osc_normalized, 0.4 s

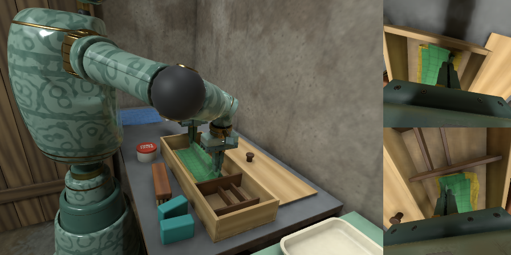R 406 -340 866, 0 0 -100, -100 1 0, 3. L 408 -132 868, 0 0 -100, 100 0 0, 3. Base. Camera 79 -863 1263, 37 84 -39, 92 -39 3

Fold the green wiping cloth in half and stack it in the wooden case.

[0.071, -0.002, -0.092, 0.000, 0.000, 0.000, 0.90, 0.070, -0.005, -0.090, 0.000, 0.000, 0.000, 0.93, 0.000, 0.000, 0.000]
